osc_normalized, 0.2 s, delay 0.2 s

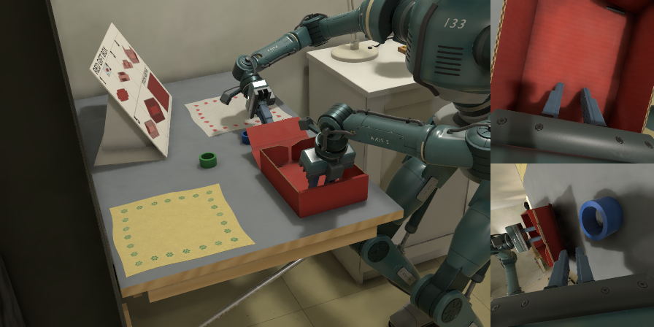R 407 -269 824, 10 84 -53, -7 -52 -85, 14. L 439 20 798, -4 -36 -93, -99 10 0, 30. Base. Camera 1049 950 1488, -36 -79 -49, -89 45 -7

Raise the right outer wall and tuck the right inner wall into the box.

[0.006, 0.043, 0.055, 0.019, 0.000, 0.001, 0.68, 0.000, 0.000, 0.000, 0.000, 0.000, 0.000, 0.45, 0.000, 0.000, 0.000]
